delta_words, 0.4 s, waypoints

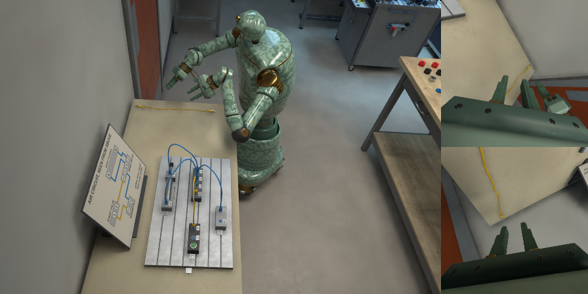R -192 1176 1489, -65 64 -40, 18 -39 -91, 28. L -61 1111 1348, -76 65 1, -45 -54 71, 28. Base. Camera 1324, 6 74 67, 100 -8 0

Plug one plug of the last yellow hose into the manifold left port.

R near 1 tipaway 0 L near 1 tipaway 0 B503480499
